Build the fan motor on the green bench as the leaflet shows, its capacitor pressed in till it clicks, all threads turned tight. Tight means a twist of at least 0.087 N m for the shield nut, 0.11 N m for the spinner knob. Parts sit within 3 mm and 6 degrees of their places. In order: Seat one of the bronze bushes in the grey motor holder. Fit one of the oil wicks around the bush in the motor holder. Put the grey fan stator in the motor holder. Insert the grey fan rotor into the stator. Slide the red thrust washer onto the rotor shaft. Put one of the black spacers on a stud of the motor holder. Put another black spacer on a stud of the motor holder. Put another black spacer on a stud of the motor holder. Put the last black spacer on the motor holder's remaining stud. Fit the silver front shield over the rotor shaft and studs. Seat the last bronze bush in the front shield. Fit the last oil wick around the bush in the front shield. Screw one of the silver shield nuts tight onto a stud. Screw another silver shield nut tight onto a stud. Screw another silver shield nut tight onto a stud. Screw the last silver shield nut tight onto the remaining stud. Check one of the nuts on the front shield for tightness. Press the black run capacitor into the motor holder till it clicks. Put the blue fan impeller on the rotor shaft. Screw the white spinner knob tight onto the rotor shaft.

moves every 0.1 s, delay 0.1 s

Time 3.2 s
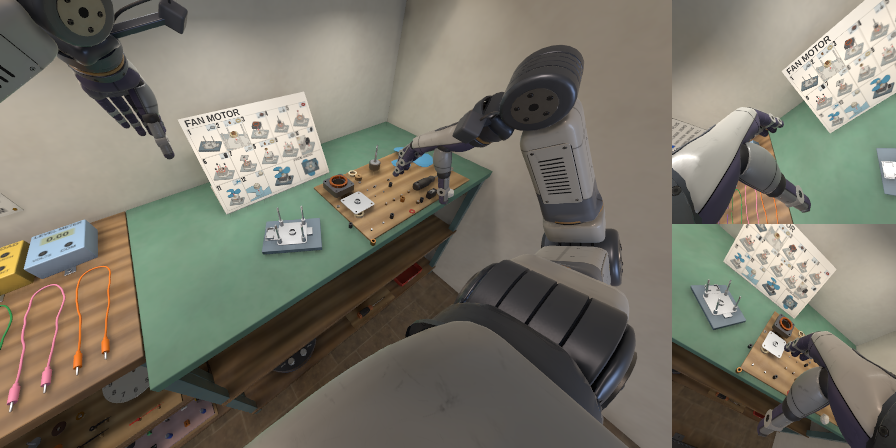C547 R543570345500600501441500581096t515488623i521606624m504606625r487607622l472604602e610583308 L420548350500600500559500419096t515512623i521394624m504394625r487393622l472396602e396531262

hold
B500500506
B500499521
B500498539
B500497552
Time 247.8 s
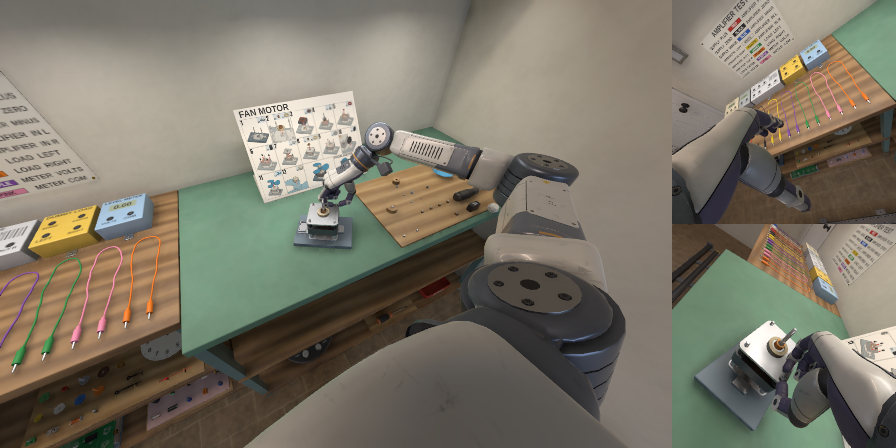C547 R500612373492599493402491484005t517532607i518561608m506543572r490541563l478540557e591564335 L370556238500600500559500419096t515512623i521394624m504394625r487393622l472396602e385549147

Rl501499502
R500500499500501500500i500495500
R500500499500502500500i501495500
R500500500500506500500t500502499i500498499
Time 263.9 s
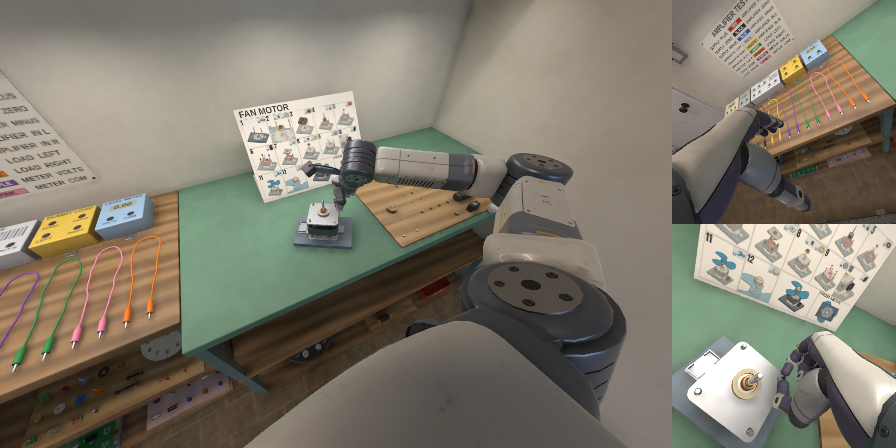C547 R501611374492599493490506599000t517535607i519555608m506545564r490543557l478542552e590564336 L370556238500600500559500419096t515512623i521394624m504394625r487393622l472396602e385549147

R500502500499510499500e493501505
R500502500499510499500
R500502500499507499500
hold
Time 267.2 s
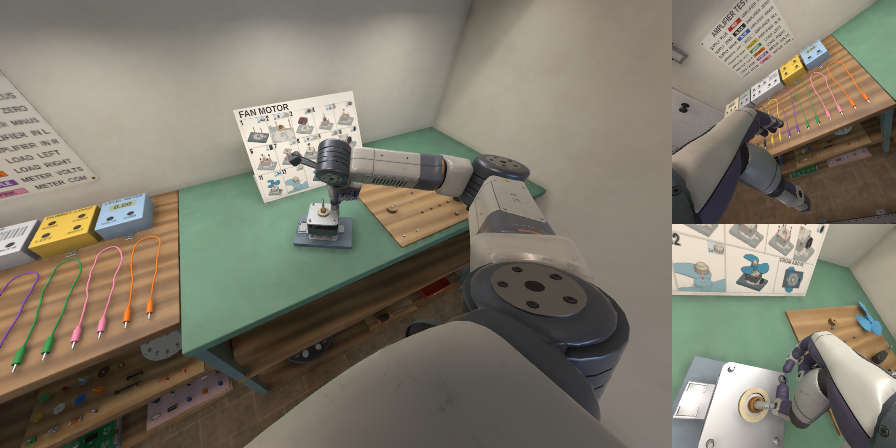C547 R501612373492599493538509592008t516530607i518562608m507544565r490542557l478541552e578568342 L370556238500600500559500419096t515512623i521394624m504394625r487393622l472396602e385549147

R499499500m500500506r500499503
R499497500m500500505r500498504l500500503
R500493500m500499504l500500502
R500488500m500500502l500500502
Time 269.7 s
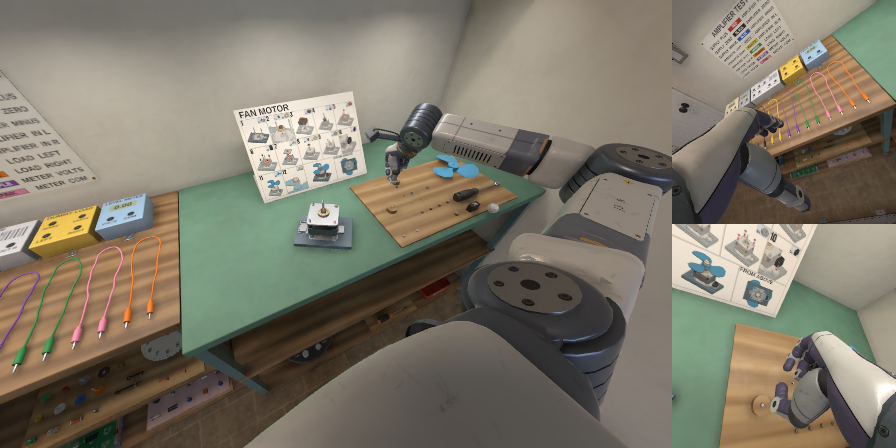C547 R544603397498600494497506600008t517530607i518563608m507544574r490540566l479539559e608552321 L370556238500600500559500419096t515512623i521394624m504394625r487393622l472396602e385549146

R563513534503483500500e511495486
R563516535503483500500
R561518534503484500500
R556524530502485499500
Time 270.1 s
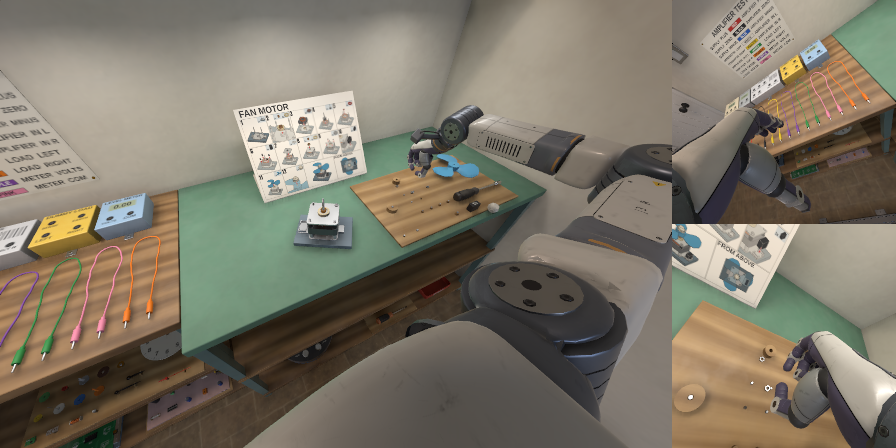C547 R568607410499600497475502597008t517530607i518563608m507544574r490540566l479539559e613549314 L370555238500600500559500419096t515512623i521394624m504394625r487393622l472396602e385549147

R548529526502486499500
R534531518502490500500
R521529511502493500500
R509523505
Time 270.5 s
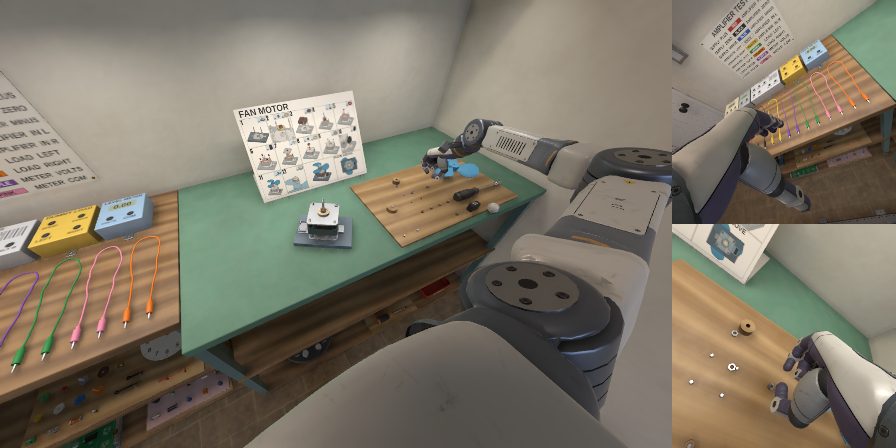C547 R585618418499600499460501592008t517530607i518563608m507544574r490540566l479539559e610552318 L370556238500600500559500419096t515512623i521394624m504394625r487393622l472396602e385549147

R503516502501498499500
R501510500
R500506500
R500503500
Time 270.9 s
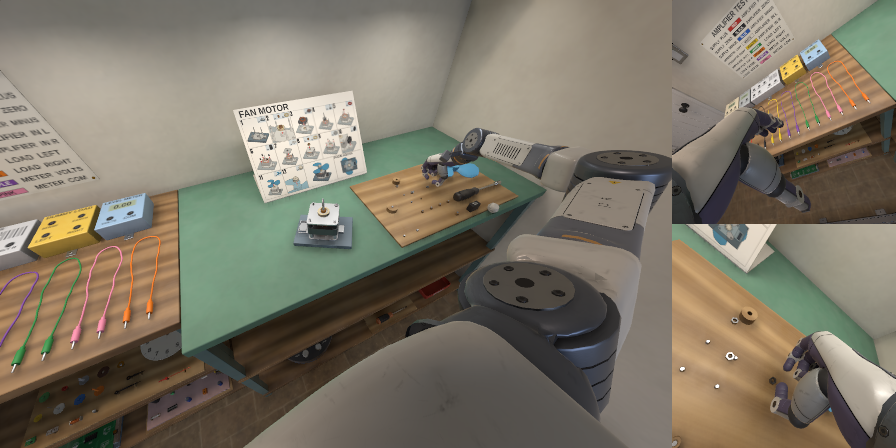C547 R587624419500600500457500590008t517530607i518563608m507544574r490540566l479539559e608554320 L370556238500600500559500419096t515512623i521394624m504394625r487393622l472396602e385549147

hold
hold
hold
R499504500
R498508501500501500500
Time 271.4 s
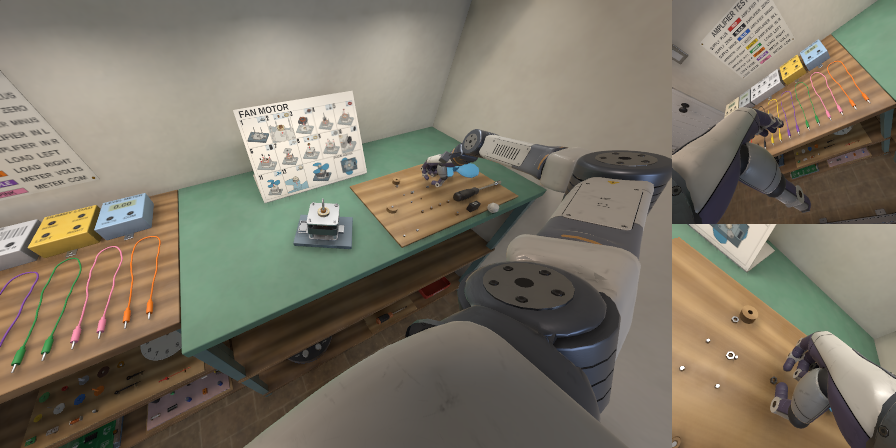C547 R587624419500600500457500590008t517530607i518563608m507544574r490540566l479539559e608554321 L370556238500600500559500419096t515512623i521394624m504394625r487393622l472396602e385549147

R498512501
R499512501
R500511500
R500509500
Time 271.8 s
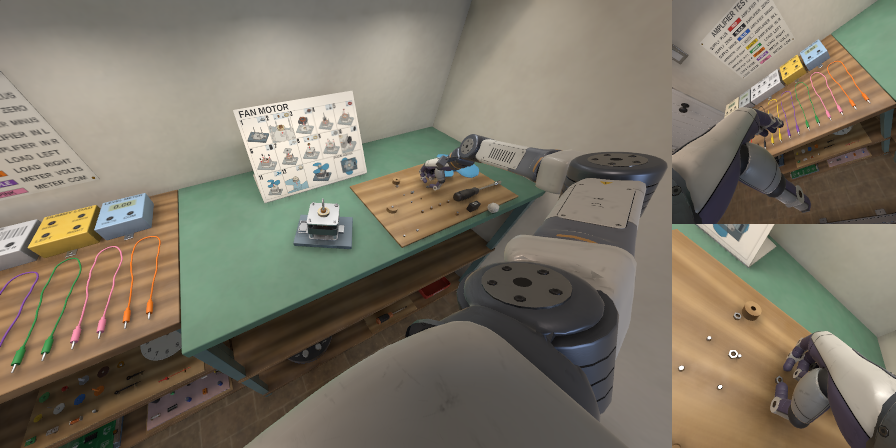C547 R586629420500600500458500591008t517530607i518563608m507544574r490540566l479539559e607555321 L370556238500600500559500419096t515512623i521394624m504394625r487393622l472396602e385549147

R500506500
hold
hold
R500501500
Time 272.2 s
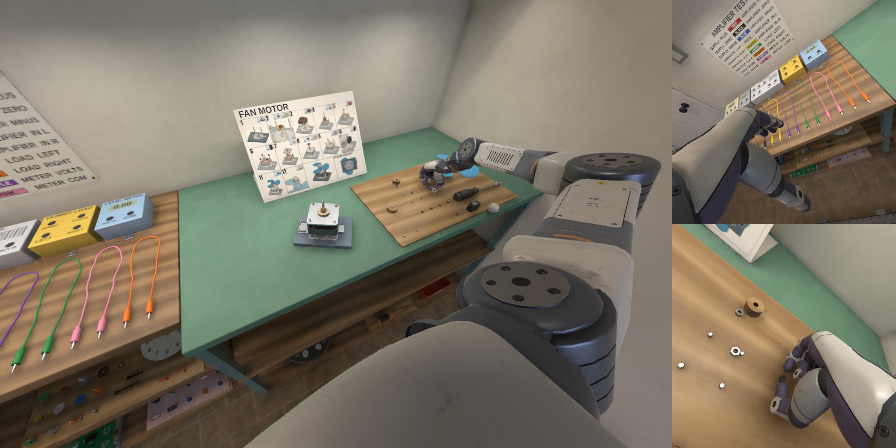C547 R586631420500600500458500591008t517530607i518563608m507544574r490540566l479539559e607556322 L370556238500600500559500419096t515512623i521394624m504394625r487393622l472396602e385549147

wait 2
Rt500505500i500495500
hold
Ri500495500
Rt500502500i501495500
Ri501495500
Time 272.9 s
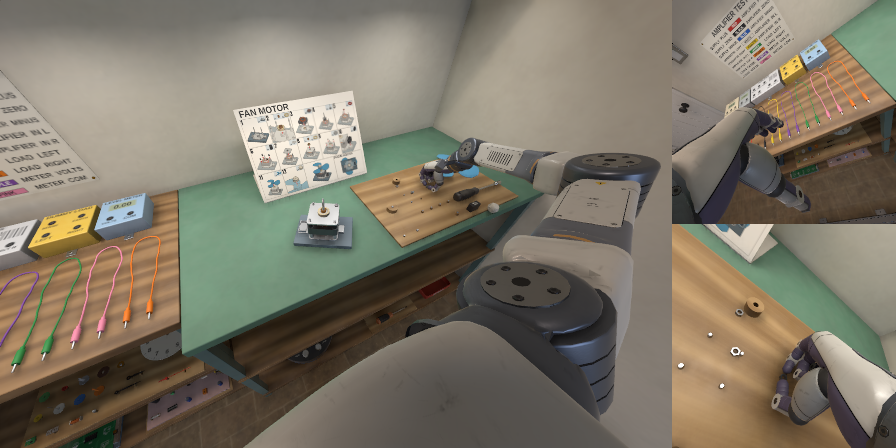C547 R586631420500600500458500591002t517535607i518559608m507544574r490540566l479539559e607556322 L370556238500600500559500419096t515512623i521394624m504394625r487393622l472396602e385549147

Rt500497500i501495500
Rt500499499i500499499
Rt501502498i500498498m500500498r500500498l500500498
Rt501504498m500500497r500500497
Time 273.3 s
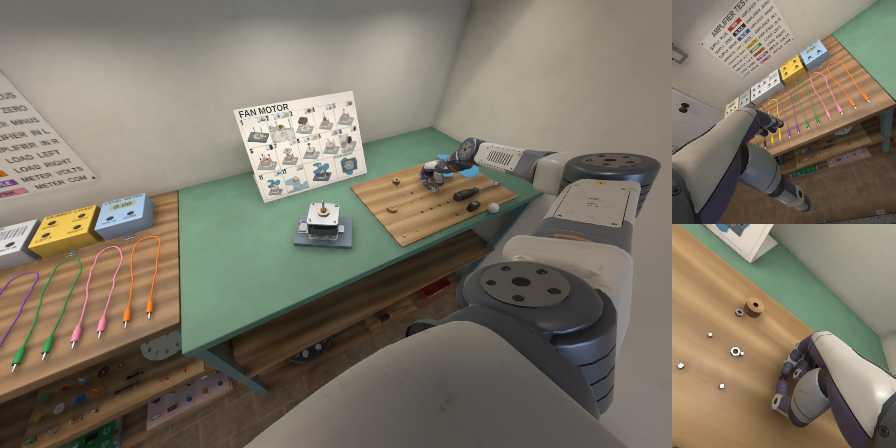C547 R586631420500600500458500591001t517533607i519556608m507544574r490540566l479539559e607556322 L370556238500600500559500419096t515512623i521394624m504394625r487393622l472396602e385549147

Rt501504498i501497499m500500497l501500497
Rm500500497r500500497
Rm500500497r500500497l501501497
Rm500500497
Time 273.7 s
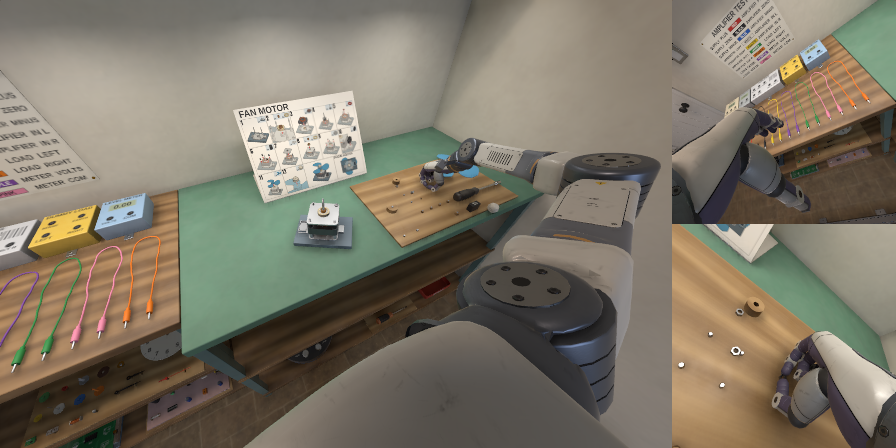C547 R586631420500600500458500591000t518535606i519556608m507544570r490540563l479539557e607556322 L370556238500600500559500419096t515512623i521394624m504394625r487393622l472396602e385549147

Rt500504499m500500497r500500497l500500498
R500499500i500496498m500500497r500501498l500500498
R500497500
R500494500
